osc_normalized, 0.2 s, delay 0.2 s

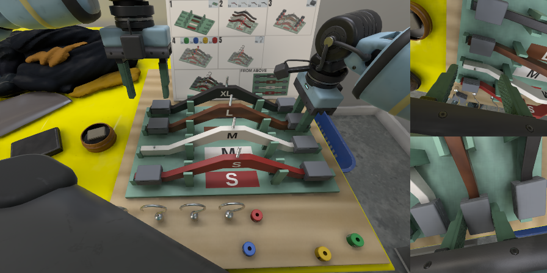R 619 -41 64, -1 -1 -100, 89 46 -1, 36. L 454 281 162, -23 -11 -97, 46 -89 -1, 62. Base. Head 26 52. Camera 222 33 413, 55 27 -79, 44 -90 0

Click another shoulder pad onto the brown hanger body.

[-0.003, 0.000, -0.052, 0.000, 0.000, 0.000, 1.00, 0.000, 0.000, 0.000, 0.000, 0.000, 0.000, -0.13, 0.000, 0.000, 0.000, 0.000, 0.000]
